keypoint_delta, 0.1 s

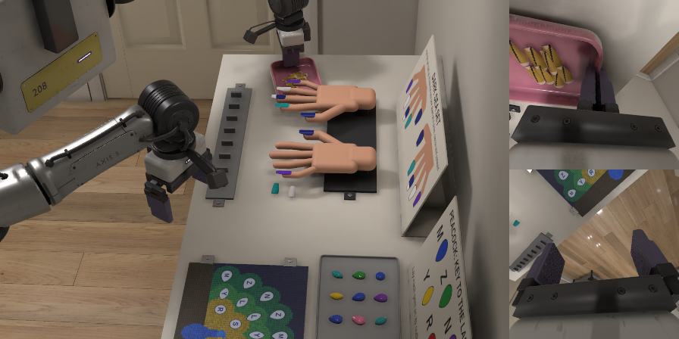R -178 957 1004, 0 100 0, -58 0 -81, 94. L 15 1207 1725, 0 100 0, -14 0 99, 3. Base. Camera 1232, -4 67 74, 100 6 0

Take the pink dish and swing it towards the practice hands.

R500500500 L477500493494500494505500507 B500500500
